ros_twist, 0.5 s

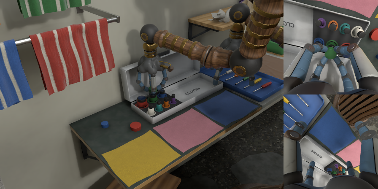R 402 -65 950, 0 0 -100, 0 100 0, 195, tips 0 -110 179, 109 0 179, 0 109 179, -109 0 179. L 638 217 885, 6 -7 -100, -84 53 -9, 36, tips 0 27 178, 28 0 178, 0 -28 178, -27 0 178. Base. Camera -261 929 1541, 70 -50 -52, -60 -80 -5

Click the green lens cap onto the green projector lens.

right_twist: {linear: {x: 0.000, y: -0.001, z: 0.000}, angular: {x: 0.00, y: 0.00, z: 0.00}}
right_gripper: {position: 0.195}
right_thumb: {thumb_x: 0.000, thumb_y: 0.000, thumb_z: 0.000}
right_index: {index_x: 0.000, index_y: 0.000, index_z: 0.000}
right_middle: {middle_x: 0.000, middle_y: 0.000, middle_z: 0.000}
right_ring: {ring_x: 0.000, ring_y: 0.000, ring_z: 0.000}
left_twist: {linear: {x: 0.001, y: -0.002, z: -0.018}, angular: {x: 0.00, y: 0.00, z: 0.00}}
left_gripper: {position: 0.021}
left_thumb: {thumb_x: 0.000, thumb_y: 0.000, thumb_z: 0.000}
left_index: {index_x: 0.000, index_y: 0.000, index_z: 0.000}
left_middle: {middle_x: 0.000, middle_y: 0.000, middle_z: 0.000}
left_ring: {ring_x: 0.000, ring_y: 0.000, ring_z: 0.000}
cmd_vel: {linear: {x: 0.000, y: 0.000}, angular: {z: 0.000}}
